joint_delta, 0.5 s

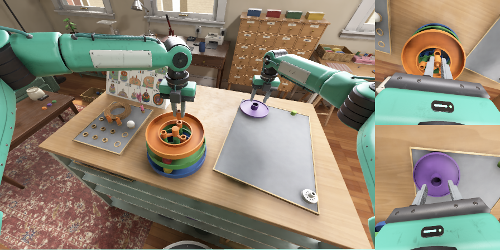R joints 91 32 -98 47 -84 84 -154, 789 -369 84, 1 1 -100, -20 -98 -1, 54. L joints 107 21 -101 97 105 -84 64, 562 29 190, 0 1 -100, -18 -98 -1, 17. Torso joints 627. Base. Camera 138 -2 560, 70 0 -71, 0 -100 0

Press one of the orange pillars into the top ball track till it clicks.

R498501500502498496502500 L498499499500497502500483 B500500500
